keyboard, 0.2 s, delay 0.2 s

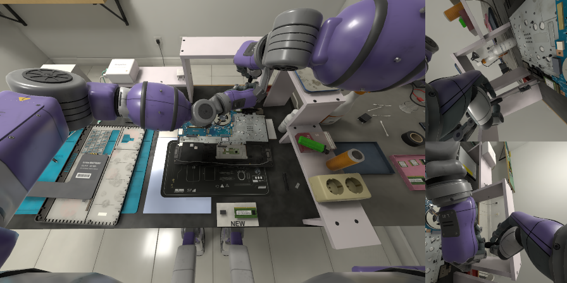R 122 299 390, 41 81 42, -72 0 70, 5, tips 16 38 124, 24 56 124, 7 59 124, -10 43 56. L 125 356 401, 29 15 95, -96 5 29, 8, tips 17 -31 106, 18 -64 108, 7 -44 74, -10 -41 65. Base. Head 0 63. Camera 500, 0 89 46, 100 0 0

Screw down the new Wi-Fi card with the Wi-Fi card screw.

R> a2 e15 x5
